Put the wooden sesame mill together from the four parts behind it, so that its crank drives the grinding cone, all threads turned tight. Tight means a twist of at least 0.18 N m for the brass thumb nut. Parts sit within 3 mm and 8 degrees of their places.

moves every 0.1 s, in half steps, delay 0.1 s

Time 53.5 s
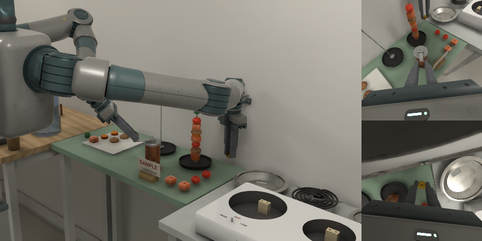C518 R549663653501600500553500415026e524584571 L461652652566574511516500401020e397553711

R398416475498428501500
R378444471498424501500
R366464473498420501500
R360478478499420503500
R355482487499418503500
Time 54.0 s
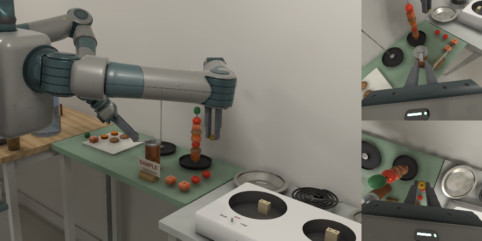C518 R527649648502600500589499455026e526579563 L461652652566574511516500401020e397553711

R356484498499420503500
R355484509498422501500e496494542
R356486520498426501500e492496564
R358486528498430501500e488496580
R364490532499438503500e483504587
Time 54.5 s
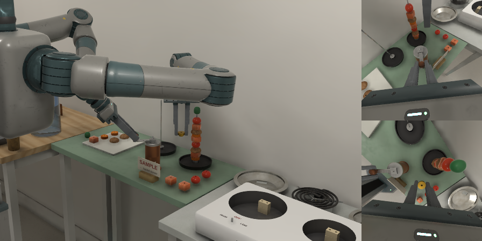C518 R497646649501600500599499511026e525578571 L461652652566574511516500401020e397553711

R376496533499448503500e482504585
R407508524499464503500
R440518514500478500500
R471516505500490500500
R487508502
